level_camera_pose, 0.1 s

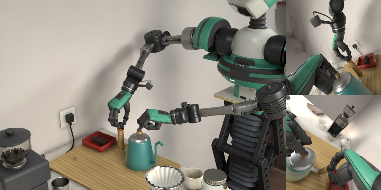R -102 647 1323, 1 100 1, -74 1 -67, 24, tips 15 28 123, 24 67 125, 6 67 125, -10 42 56, -22 42 51. L -16 639 1251, -65 76 4, 76 65 -5, 0, tips 21 -44 80, 17 -51 125, 6 -44 75, -10 -40 66, -22 -39 60. Base. Camera 811, 0 37 93, 100 1 0
R475662581501600501426501433024t500500500i500500500m500500500r500500500l500500500 L496660563435576504576565495000t500500500i500500500m500500500r500500500l500500500 B500500500

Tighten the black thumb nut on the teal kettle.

R474662580501600500454500411025t500498500r500499502l501499501 L496662563436577504577564495000t500499500i500502499m500500501r500500501
